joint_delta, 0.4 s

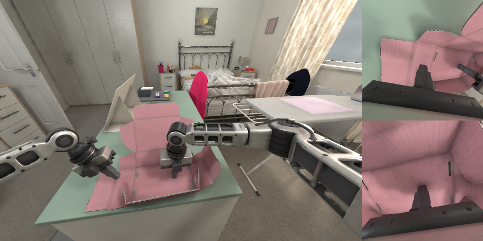R joints 77 22 -92 94 79 -79 70, 426 -26 15, 0 9 -100, 5 -99 -9, 0. L joints 57 56 -63 105 90 -76 45, 430 189 49, 2 -41 -91, 5 -91 41, 0. Torso joints 364. Base. Head -8 32. Camera 127 -13 459, 84 -12 -53, -14 -99 0

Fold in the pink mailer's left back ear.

R492498495493495508497500 L485488546302676520271501 T499 B500500500
